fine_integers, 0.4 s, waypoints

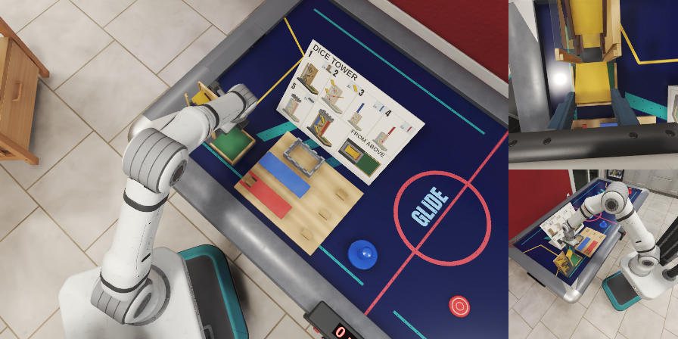R 467 -379 938, 20 13 -97, 51 -86 -1, 48. Base. Camera -57 -289 2103, 29 -10 -95, -31 -95 0
46653,-37941,93799,-29464,-7982,-3525,4767,0,0,0

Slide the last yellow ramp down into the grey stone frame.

48228,-36964,92361,-29486,-7998,-3645,4365,-2,0,0
